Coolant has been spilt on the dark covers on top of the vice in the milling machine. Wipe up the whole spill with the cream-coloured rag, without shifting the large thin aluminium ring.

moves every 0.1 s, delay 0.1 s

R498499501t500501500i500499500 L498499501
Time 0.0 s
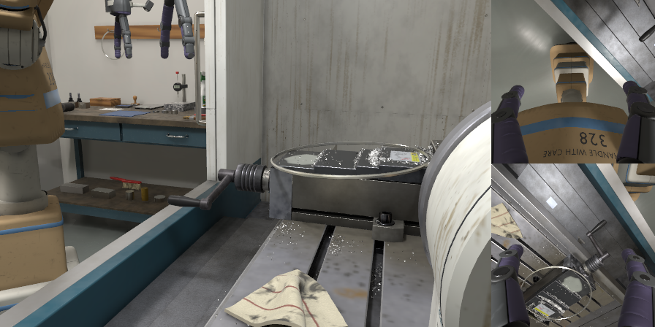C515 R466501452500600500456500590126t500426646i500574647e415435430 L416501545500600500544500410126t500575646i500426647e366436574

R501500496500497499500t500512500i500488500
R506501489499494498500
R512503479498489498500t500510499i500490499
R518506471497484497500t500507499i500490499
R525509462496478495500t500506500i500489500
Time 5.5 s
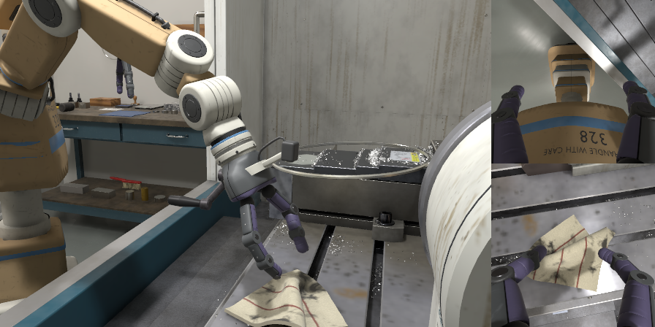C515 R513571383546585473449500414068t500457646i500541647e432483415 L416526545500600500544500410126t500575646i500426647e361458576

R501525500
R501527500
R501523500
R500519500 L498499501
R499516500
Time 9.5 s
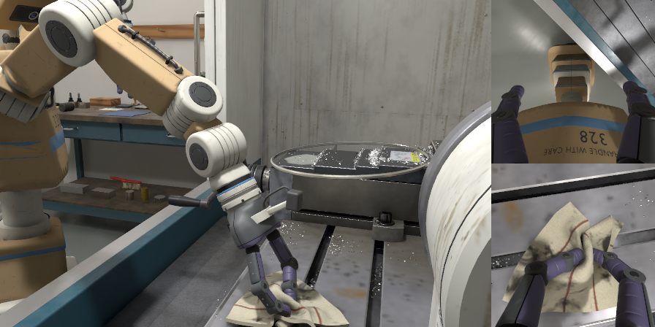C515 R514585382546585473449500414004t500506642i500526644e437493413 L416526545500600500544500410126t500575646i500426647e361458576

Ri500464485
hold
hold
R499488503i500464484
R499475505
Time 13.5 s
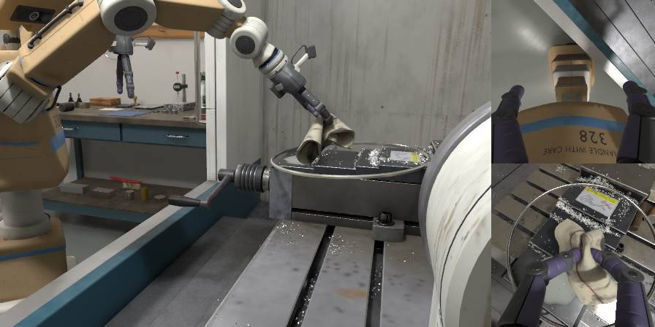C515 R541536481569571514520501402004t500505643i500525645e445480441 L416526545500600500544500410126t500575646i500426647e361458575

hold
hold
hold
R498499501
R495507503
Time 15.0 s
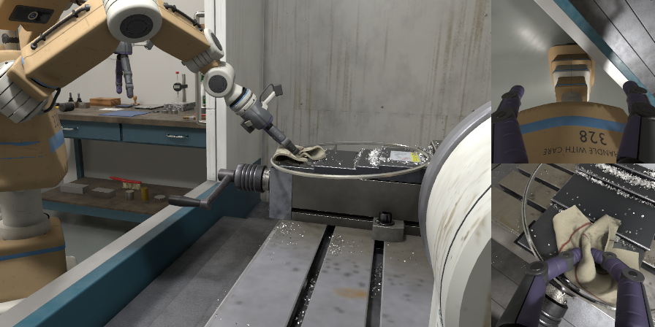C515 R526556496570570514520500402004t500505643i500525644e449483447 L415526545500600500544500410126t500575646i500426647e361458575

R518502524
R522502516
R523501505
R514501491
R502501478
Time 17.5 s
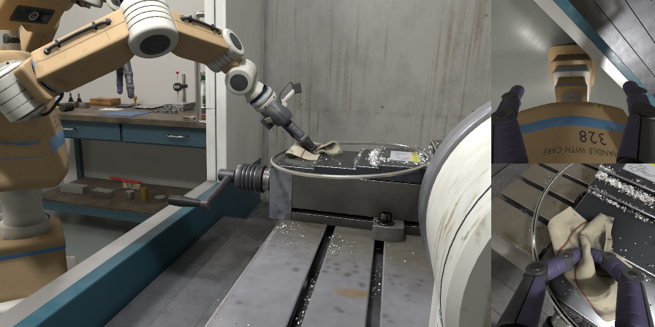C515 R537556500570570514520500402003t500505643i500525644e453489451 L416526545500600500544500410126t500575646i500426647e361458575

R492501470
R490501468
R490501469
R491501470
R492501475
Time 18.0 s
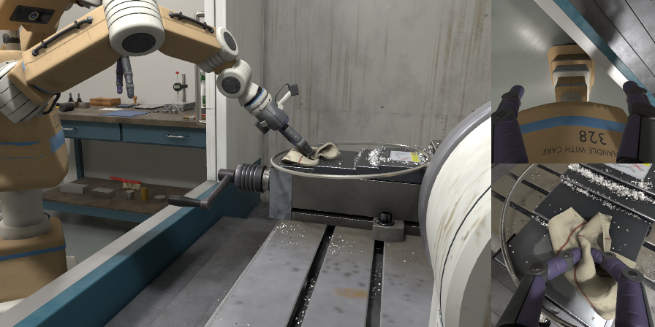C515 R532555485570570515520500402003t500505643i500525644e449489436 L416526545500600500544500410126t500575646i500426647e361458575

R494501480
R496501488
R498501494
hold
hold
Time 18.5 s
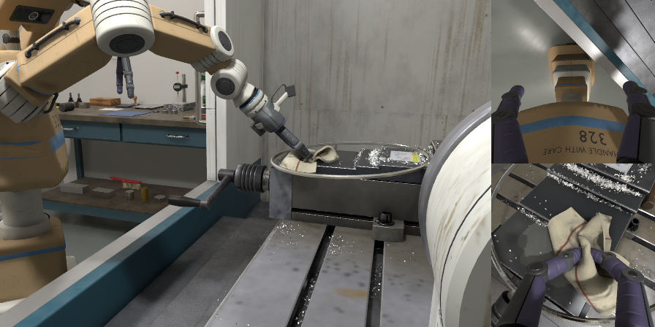C515 R531555481570570515520500402003t500505643i500525644e447489431 L416526545500600500544500410126t500575646i500426647e361458575

R500489499
R501478499
R503464500
R503453501
R501449496
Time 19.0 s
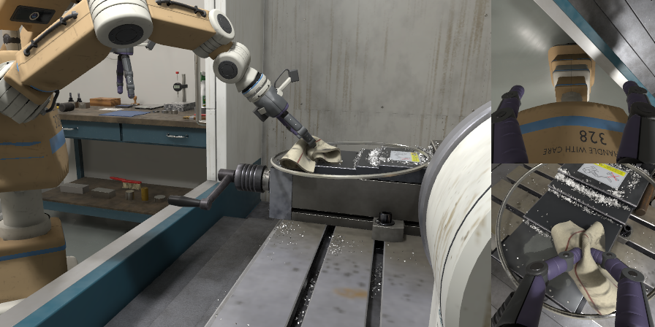C515 R532543480569571514520500402004t500505643i500525644e444483433 L416526545500600500544500410126t500575646i500426647e361458575

R499451488500501500500
R496461474500505501500e490489496
R493472463499510502500e491493493
R490483455499512503500
R489491453499513503500
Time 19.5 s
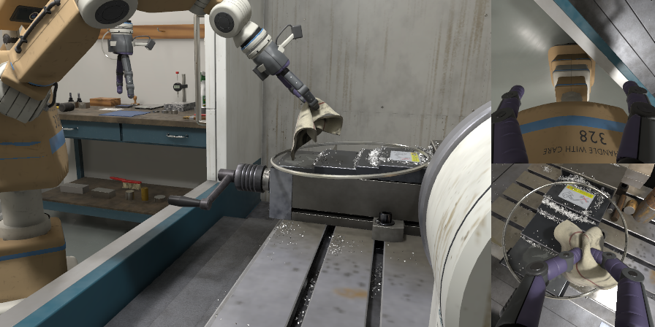C515 R530525465569572506509501400003t500505643i500525645e438477429 L416526545500600500544500410126t500575646i500426647e361458575

R489496452500512503500
R488497452500512502500
R488497453499512502500
R488497454499511502500
R490497459499510502500
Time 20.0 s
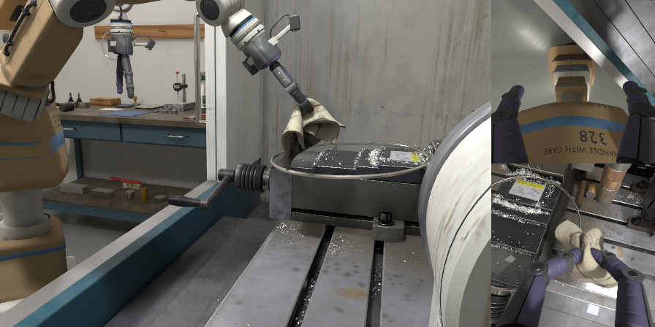C515 R525524439565575492487501401003t500505643i500525645e432478420 L416526545500600500544500410126t500575646i500426647e361458576

R491498466499509502500e493496496
R493498475499507502500e493493500
R494497482500505501500e495495501
R496497491e499499501
hold
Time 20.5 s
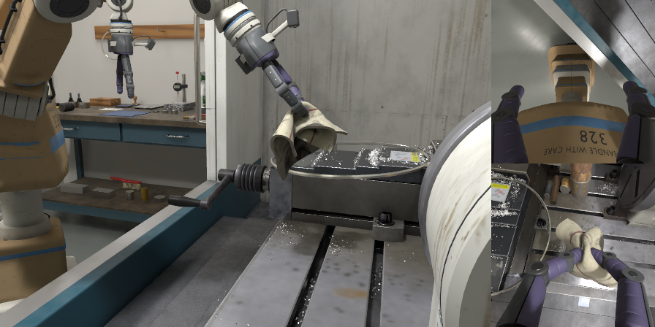C515 R522524426562577485477500403003t500506642i500525645e428476418 L416526545500600500544500410126t500575646i500426647e361458575

hold
hold
hold
hold
hold
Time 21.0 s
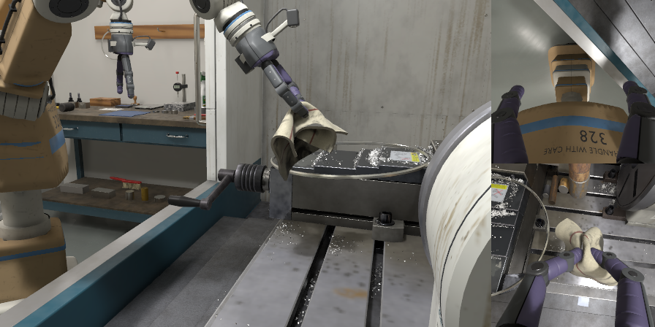C515 R522524426562577485477500403003t500506642i500525645e428476418 L416526545500600500544500410126t500575646i500426647e361458575

hold
hold
hold
hold
hold
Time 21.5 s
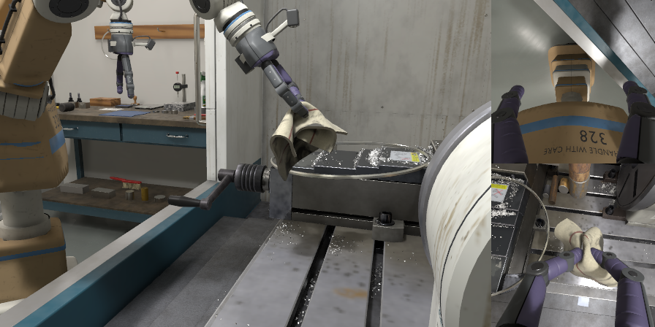C515 R522524426562577485477500403003t500506642i500525645e428476418 L416526545500600500544500410126t500575646i500426647e361458575

hold
hold
hold
hold
hold
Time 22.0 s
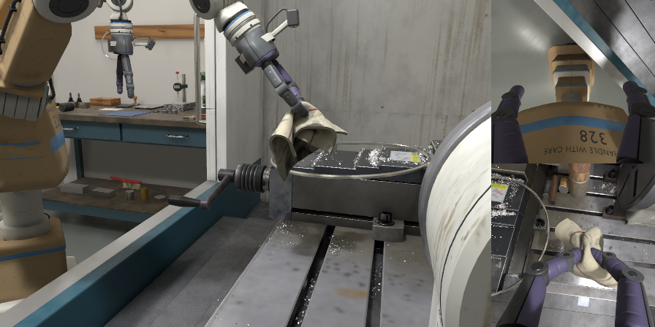C515 R522524426562577485477500403003t500506642i500525645e428476418 L416526545500600500544500410126t500575646i500426647e361458575

hold
hold
hold
hold
hold
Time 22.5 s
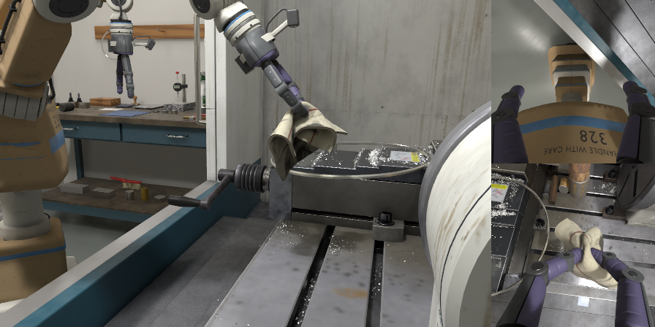C515 R522524426562577485477500403003t500506642i500525645e428476418 L416526545500600500544500410126t500575646i500426647e361458575

hold
hold
hold
hold
hold
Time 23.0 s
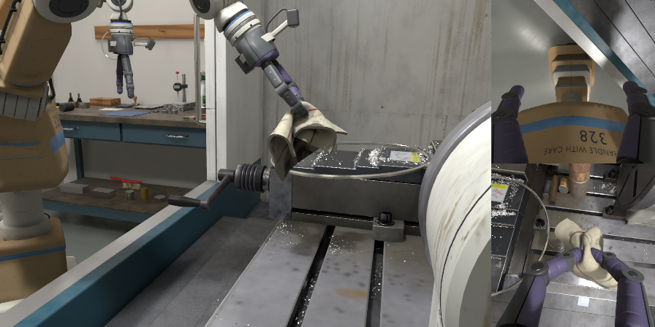C515 R522524426562577485477500403003t500506642i500525645e428476418 L416526545500600500544500410126t500575646i500426647e361458575

hold
hold
hold
hold
hold
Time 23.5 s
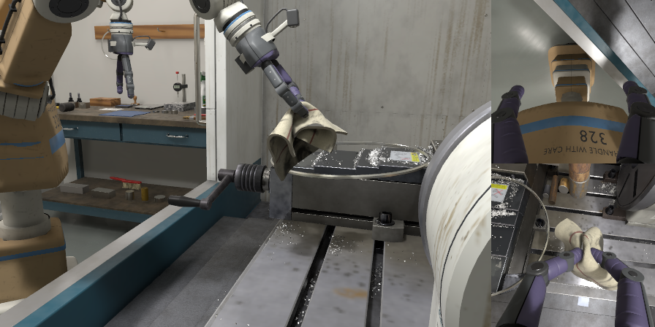C515 R522524426562577485477500403003t500506642i500525645e428476418 L416526545500600500544500410126t500575646i500426647e361458575

hold
R497503491500502501500
R495508480500505502500
R493514467501508503500
R492518458502510503500e498507490
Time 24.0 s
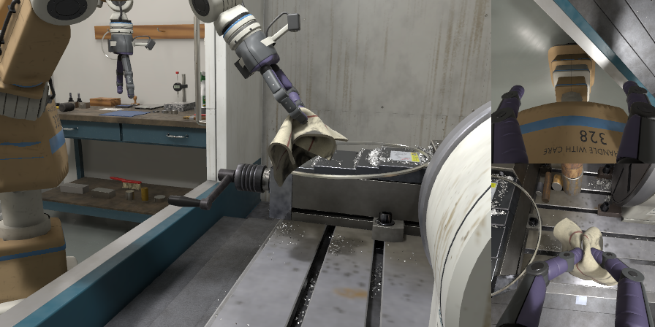C515 R520528418559579482471500404003t500506642i500525645e428478415 L416526545500600500544500410126t500575646i500426647e361458575

R492521454502510504500
R492522455501511504500
R491526457501512504500
R492529461501512504500t500519486
R493535465501509503500i500464483
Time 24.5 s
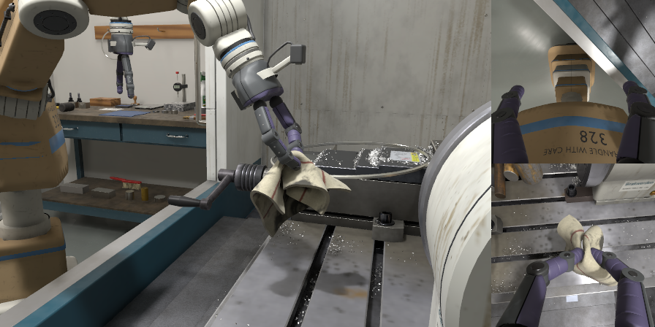C515 R517542394548584474453500412003t500506642i500525645e429484411 L416526545500600500544500410126t500575646i500426647e361458576

R494540471500505502500
R494545479
R495546486e501533484
R497544492e501534486
R497539495e501526491
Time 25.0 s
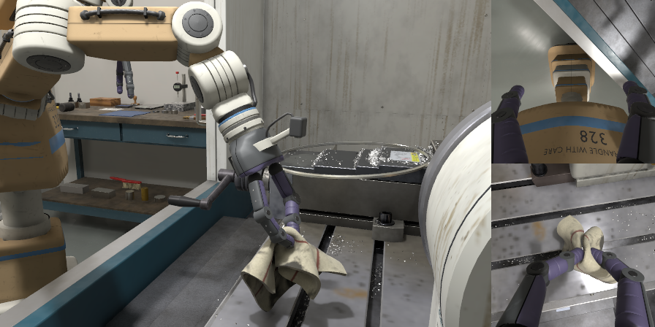C515 R515566384545585472449499414003t500506642i500525645e429499403 L416526545500600500544500410126t500575646i500426647e361458576

R497531497
R497525498
R498519498
R498513499
R497505500
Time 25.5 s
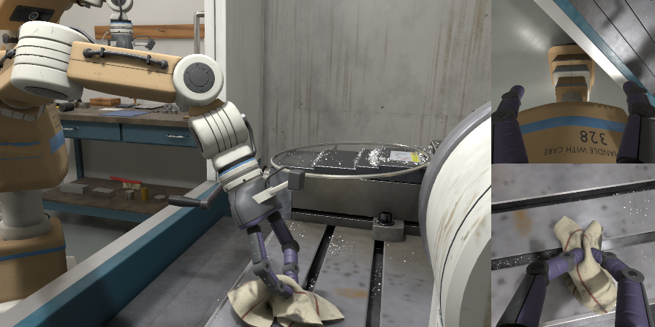C515 R515580382545585472449499414003t500506642i500525645e430506401 L416526545500600500544500410126t500575646i500426647e361458576

R497500500
hold
hold
Rt500518487i500464484
Rt500508493i500471489
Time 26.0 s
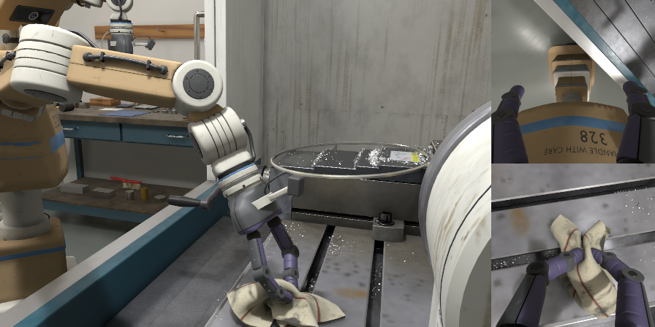C515 R515580382545585472449499414003t500506642i500525645e430506401 L416526545500600500544500410126t500575646i500426647e361458576

Rt500486501i500486497
Rt500477503i500498501
Rt500472504i500502502
Rt500476502i500506502
Rt500490501i500503501
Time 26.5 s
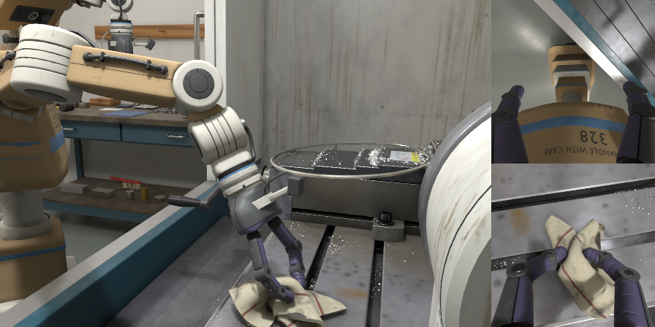C515 R515580382545585472449499414031t500476646i500523646e430506401 L416526545500600500544500410126t500575646i500426647e361458576

Rt500499500
R497497501t500496500i500507500
R497491501t500484500i500518500
R497484501
R496475502
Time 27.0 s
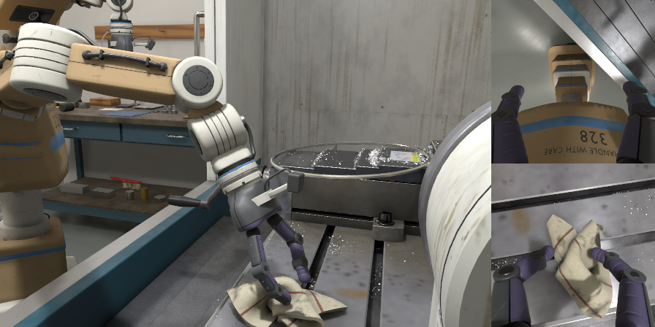C515 R515578382546585472449499414060t500461646i500537647e429505401 L416526545500600500544500410126t500575646i500426647e361458576

R495467502
R494459502
R494454502
R495456502
R495463502e500484508
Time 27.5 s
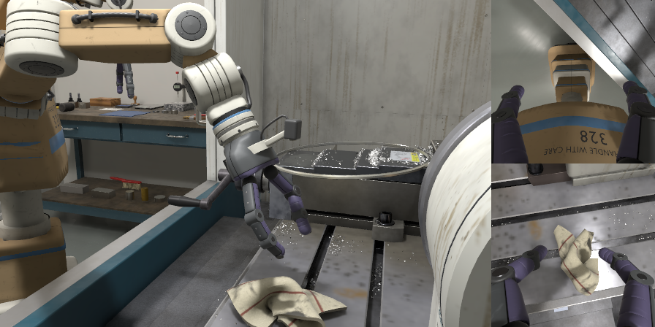C515 R513557383546584472449500414068t500458646i500542647e427495403 L416526545500600500544500410126t500575646i500426647e361458576

R496472502
R497480502
R497489501
hold
hold
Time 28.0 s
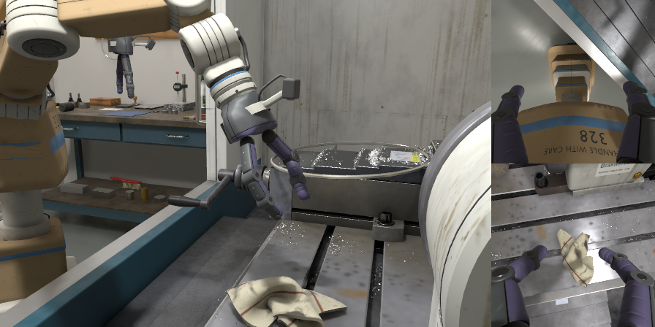C515 R512549383545585472449499414068t500458646i500542647e427491405 L416526545500600500544500410126t500575646i500426647e361458575

hold
hold
hold
hold
hold
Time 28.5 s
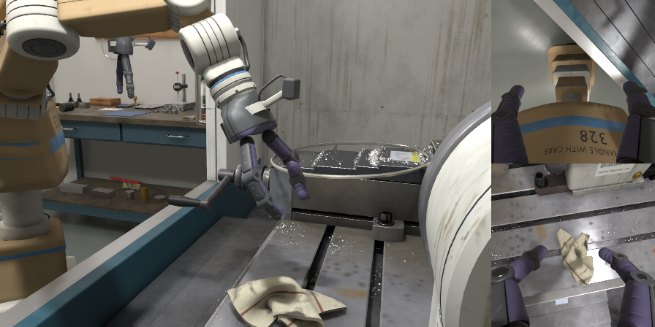C515 R512549383545585472449499414068t500458646i500542647e427491405 L416526545500600500544500410126t500575646i500426647e361458576

hold
hold
hold
hold
hold
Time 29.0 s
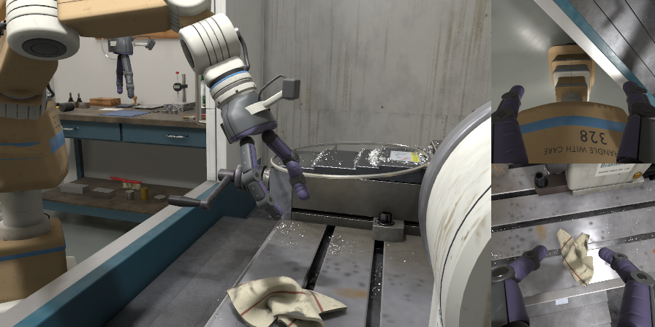C515 R512549383545585472449499414068t500458646i500542647e427491405 L416526545500600500544500410126t500575646i500426647e361458576

hold
hold
hold
hold
hold
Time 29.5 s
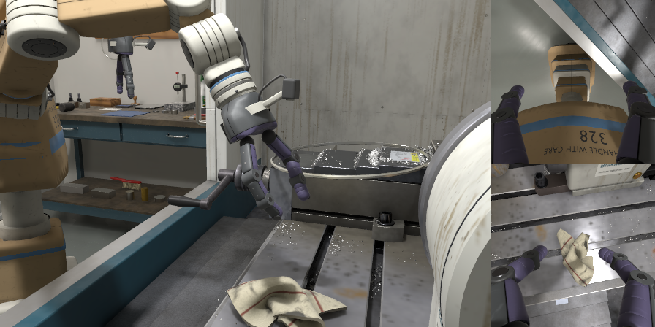C515 R512549383545585472449499414068t500458646i500542647e427491405 L416526545500600500544500410126t500575646i500426647e361458576

done
